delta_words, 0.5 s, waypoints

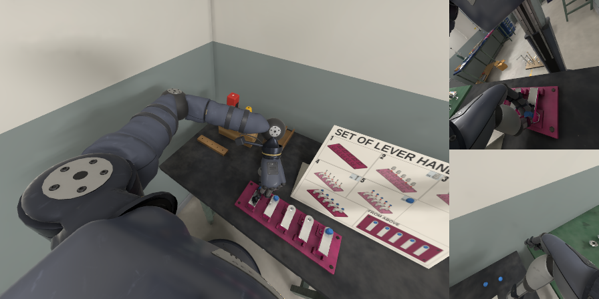R 828 332 38, -24 73 64, 97 17 18, 96, tips 15 -12 123, 21 106 124, 4 106 125, -13 107 122, -28 104 102. L 138 520 226, 1 100 0, -2 0 100, 8, tips 16 -33 124, 23 -55 124, 7 -55 124, -10 -43 57, -22 -42 51. Base. Head 35 52. Camera 1461, 0 79 62, 100 0 0

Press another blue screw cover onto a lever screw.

R right 2 down 2 away 3 tipaway 0i500500500r500500500 L left 1 down 1 away 2 tipleft 1 close 8t504468486i497513495m499514493r500500500l501501500 B500500500
